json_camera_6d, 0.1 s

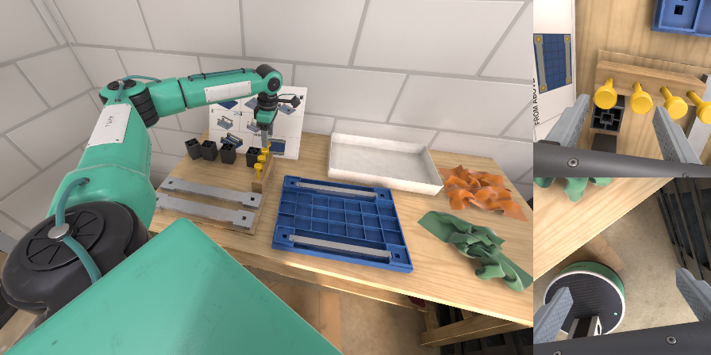R 604 211 324, 0 70 72, 78 45 -44, 110. L 4 -148 778, 0 70 71, -26 69 -68, 68. Base. Head 39 46. Camera 1423, 0 -70 -72
{"right": {"position": [0.604, 0.211, 0.324], "rotation": [0.630, -0.556, 0.543, 0.777, 0.451, -0.439], "gripper": 0.110}, "left": {"position": [0.004, -0.148, 0.778], "rotation": [0.966, 0.185, -0.182, -0.260, 0.691, -0.675], "gripper": 0.068}, "base": [0.000, 0.000, 0.000], "head": [0.681, 0.800]}

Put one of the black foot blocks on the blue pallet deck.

{"right": {"position": [0.604, 0.211, 0.324], "rotation": [0.630, -0.556, 0.543, 0.777, 0.451, -0.440], "gripper": 0.110}, "left": {"position": [-0.035, -0.144, 0.810], "rotation": [0.963, 0.190, -0.189, -0.268, 0.689, -0.673], "gripper": 0.068}, "base": [0.000, 0.000, 0.000], "head": [0.680, 0.800]}
